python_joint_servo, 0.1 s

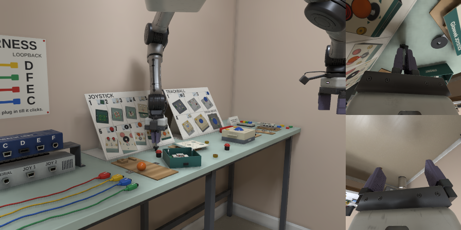R joints 59 -6 -88 50 62 -74 60, 537 87 247, 0 0 -100, 0 100 0, 94. L joints -34 61 -57 91 -11 -26 -21, -58 435 54, 0 0 -100, 96 -28 0, 8. Torso joints 735. Base. Camera -45 -825 362, 5 99 -15, 100 -5 1
right.servo_j([1.023, -0.100, -1.537, 0.880, 1.083, -1.300, 1.040])
right.gripper.move(0.094)
left.servo_j([-0.597, 1.062, -1.002, 1.594, -0.199, -0.449, -0.375])
left.gripper.move(0.008)
torso.move(0.735)
base.move(0.000, 0.000, 0.000)

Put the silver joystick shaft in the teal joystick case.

left.servo_j([-0.621, 1.098, -0.989, 1.679, -0.187, -0.499, -0.352])
left.gripper.move(0.005)
